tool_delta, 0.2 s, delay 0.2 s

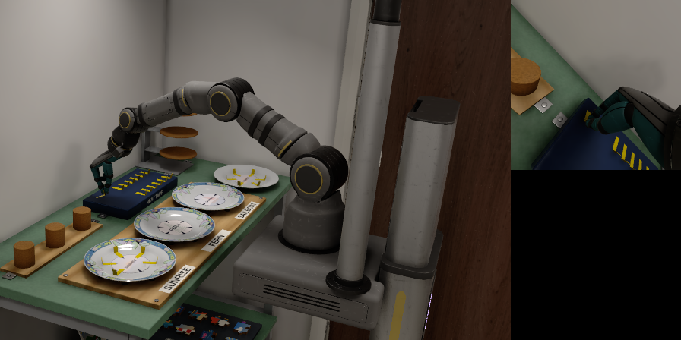R -348 678 1643, 13 99 -5, -93 14 35, 0, tips 13 35 104, 14 45 106, 5 37 60. Base. Camera 731, 3 34 94, 100 -8 0

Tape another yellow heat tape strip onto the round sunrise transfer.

R577424498500503521500t500504499i500495499m500500500 B500500500
